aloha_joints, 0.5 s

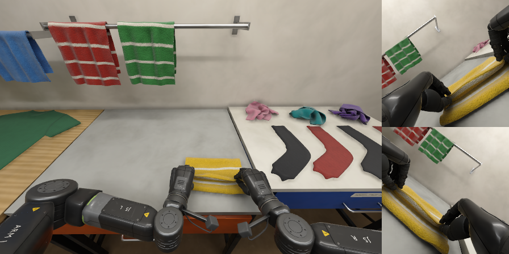R joints 60 66 -92 138 -28 -65 98, 449 -180 208, 62 13 -77, 76 12 64, 0, tips 16 39 124, 22 51 126, 5 49 125, -13 47 122, -27 49 109. L joints 69 26 -99 126 -19 -92 93, 463 0 208, 63 -12 -77, -76 12 -64, 0, tips 17 -39 125, 22 -54 127, 3 -49 126, -13 -47 122, -27 -49 109. Torso joints 212. Base. Head 0 30. Camera 145 -1 681, 80 0 -60, 0 -100 0
[1.212, 0.462, -1.731, 2.202, -0.336, -1.598, 1.631, 0.00, 0.017, -0.039, 0.125, 0.022, -0.054, 0.127, 0.003, -0.049, 0.126, -0.013, -0.047, 0.122, -0.027, -0.049, 0.109, 1.051, 1.151, -1.607, 2.417, -0.484, -1.127, 1.709, 0.00, 0.016, 0.039, 0.124, 0.022, 0.051, 0.126, 0.005, 0.049, 0.125, -0.013, 0.047, 0.122, -0.027, 0.049, 0.109, 0.212, 0.000, 0.000, 0.000, 0.001, 0.520]

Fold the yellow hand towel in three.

[1.210, 0.460, -1.731, 2.206, -0.347, -1.603, 1.635, 0.50, 0.014, -0.011, 0.125, 0.021, -0.083, 0.126, 0.004, -0.079, 0.125, -0.013, -0.080, 0.123, -0.028, -0.079, 0.110, 1.048, 1.153, -1.606, 2.424, -0.495, -1.133, 1.709, 0.49, 0.015, 0.011, 0.125, 0.021, 0.079, 0.126, 0.004, 0.081, 0.125, -0.014, 0.082, 0.122, -0.029, 0.081, 0.110, 0.212, 0.000, 0.000, 0.000, 0.001, 0.520]
